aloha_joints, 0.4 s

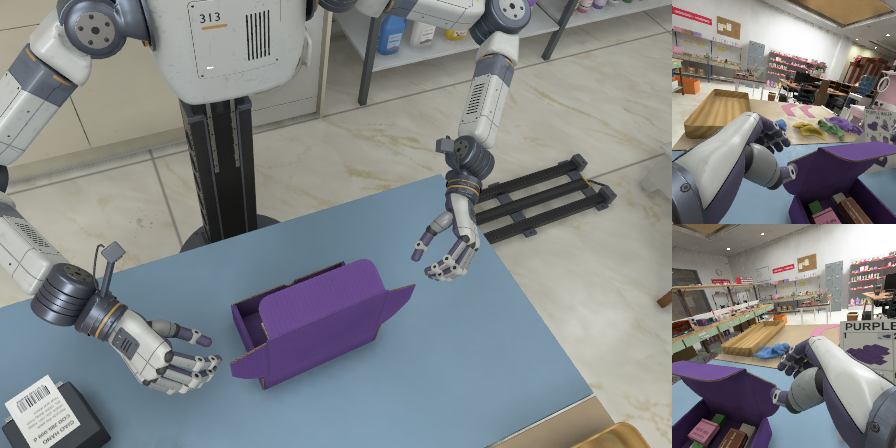R joints 18 54 -23 103 92 -29 14, 581 -219 1057, 18 78 -60, 96 0 29, 28, tips 15 26 124, 21 68 125, 4 68 125, -12 68 121, -27 71 109. L joints 63 68 -88 108 114 4 13, 572 181 1059, 20 -81 -56, -96 -4 -28, 27, tips 15 -26 124, 21 -68 125, 4 -68 126, -13 -69 121, -27 -71 109. Torso joints 801. Base. Camera 916 -237 1856, -49 31 -81, 42 90 9
[1.096, 1.183, -1.536, 1.879, 1.998, 0.064, 0.232, 0.28, 0.015, -0.026, 0.124, 0.021, -0.068, 0.125, 0.004, -0.068, 0.126, -0.013, -0.069, 0.121, -0.027, -0.071, 0.109, 0.313, 0.946, -0.409, 1.795, 1.599, -0.499, 0.251, 0.29, 0.015, 0.026, 0.124, 0.021, 0.068, 0.125, 0.004, 0.068, 0.125, -0.012, 0.068, 0.121, -0.027, 0.071, 0.109, 0.801, 0.000, 0.000, 0.000]

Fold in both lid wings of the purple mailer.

[1.543, 1.152, -2.074, 1.932, 2.334, 0.258, 0.082, 0.28, 0.015, -0.025, 0.124, 0.021, -0.068, 0.125, 0.004, -0.068, 0.126, -0.013, -0.069, 0.121, -0.027, -0.071, 0.109, 0.309, 0.956, -0.422, 1.840, 1.364, -0.489, 0.541, 0.29, 0.015, 0.025, 0.125, 0.021, 0.068, 0.126, 0.004, 0.069, 0.125, -0.012, 0.068, 0.121, -0.027, 0.071, 0.109, 0.800, 0.000, 0.000, 0.000]
